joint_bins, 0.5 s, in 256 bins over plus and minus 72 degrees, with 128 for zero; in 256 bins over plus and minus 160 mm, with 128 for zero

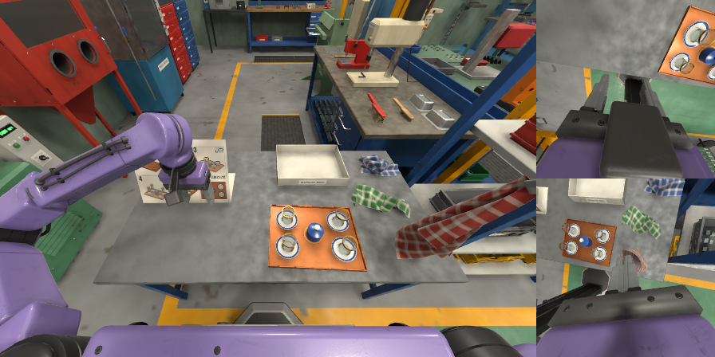R joints 146 109 82 102 42 144 -74, 352 -552 1252, 46 23 -86, 32 -94 -8, 2. L joints 86 58 111 124 -31 -134 117, 398 190 1132, 0 0 -100, -1 -100 0, 57. Torso joints 830. Base. Head 0 50. Camera 127 0 1541, 64 0 -77, 0 -100 0

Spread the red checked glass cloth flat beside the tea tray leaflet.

132 109 135 110 144 131 105 5 128 128 128 128 128 128 128 155 128 128 128 128 128 128
